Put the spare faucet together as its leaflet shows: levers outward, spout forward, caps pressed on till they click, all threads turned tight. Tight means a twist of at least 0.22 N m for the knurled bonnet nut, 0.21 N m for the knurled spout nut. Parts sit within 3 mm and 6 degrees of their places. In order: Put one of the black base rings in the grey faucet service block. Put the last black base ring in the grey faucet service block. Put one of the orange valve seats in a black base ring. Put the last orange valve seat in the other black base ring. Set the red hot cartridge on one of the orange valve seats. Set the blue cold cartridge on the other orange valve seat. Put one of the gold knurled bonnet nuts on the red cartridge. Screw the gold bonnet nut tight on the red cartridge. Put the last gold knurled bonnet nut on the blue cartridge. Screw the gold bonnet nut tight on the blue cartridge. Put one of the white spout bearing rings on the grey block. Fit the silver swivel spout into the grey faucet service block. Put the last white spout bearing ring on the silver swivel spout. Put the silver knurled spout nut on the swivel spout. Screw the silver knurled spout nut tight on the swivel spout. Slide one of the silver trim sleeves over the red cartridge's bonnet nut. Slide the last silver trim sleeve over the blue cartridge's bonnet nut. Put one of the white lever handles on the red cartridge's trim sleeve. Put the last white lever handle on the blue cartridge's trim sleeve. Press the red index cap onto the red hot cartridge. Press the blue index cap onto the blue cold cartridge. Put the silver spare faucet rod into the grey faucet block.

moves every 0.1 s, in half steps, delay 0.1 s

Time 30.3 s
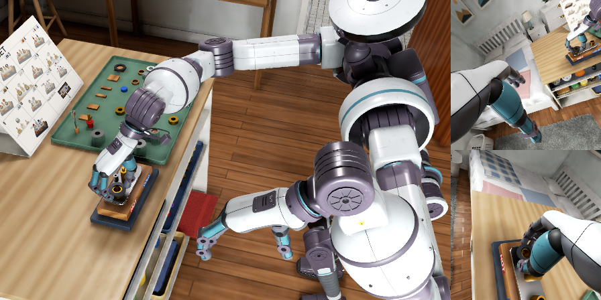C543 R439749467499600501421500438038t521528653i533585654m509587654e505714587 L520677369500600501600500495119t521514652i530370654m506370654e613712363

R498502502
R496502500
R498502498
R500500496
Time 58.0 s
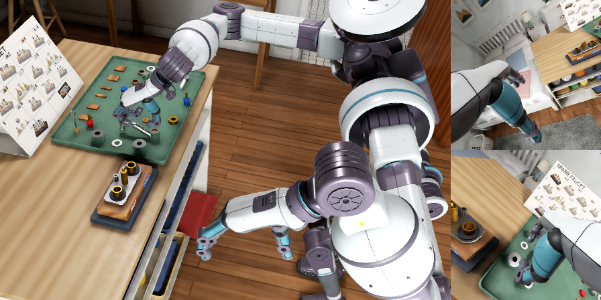C543 R446744534500600500400500504024t524526633i525587635m508554593e516707641 L520677369500600501600500495119t521514652i530370654m506370654e613712363

R501516574t500498501i500499500e534508560
R503518574t501502498i501493498m500500497e536510559
R501520572t500499500i500499500m501500500e538512559
R501522572t500504500m500500501e538510555
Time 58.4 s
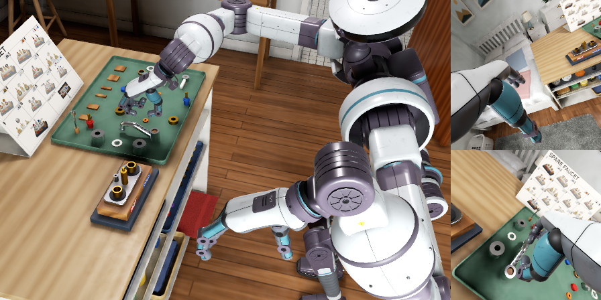C543 R446748550500600500400500503017t524530633i526581634m508554592e524709654 L520677369500600501600500495119t521514652i530370654m506370654e613712363

R501526570t500502500i500499500m500500501e538510553
R501528568t500507498i501493498m500500497e539512549
R502532564t500501500i500501500m499500500e539512547
R500534556m500500501e535510541
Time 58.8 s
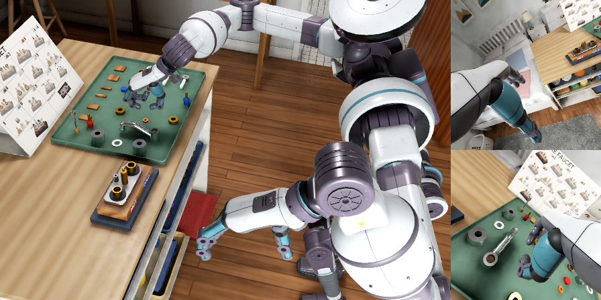C543 R446754565500600500400500503010t524535632i526578634m509554591e532711664 L520677369500600501600500495119t521514652i530370654m506370654e613712363

R501538546
R500536532
R501534520
R499528510
